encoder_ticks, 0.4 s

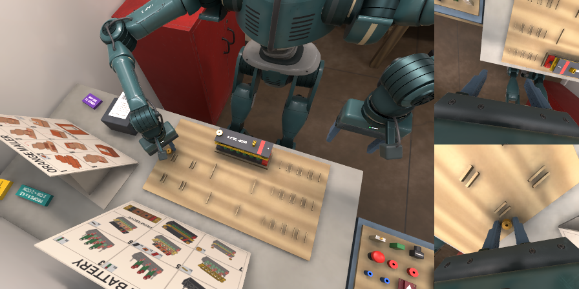R joints 71 51 -86 97 -103 81 -13, 468 -257 25, 0 0 -100, 86 -51 0, 27. L joints 132 62 -124 126 -72 83 56, 353 256 213, 0 0 -100, -1 -100 0, 80. Torso joints 397. Base. Camera 663 97 701, -37 -26 -89, -38 92 -11
2856,2630,1070,3149,874,2965,1897,27,3555,2758,636,3484,1223,2995,2690,80,397,0,0,2048

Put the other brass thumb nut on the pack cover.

2856,2630,1070,3149,874,2965,1896,0,3555,2758,636,3484,1223,2995,2690,80,397,0,0,2048
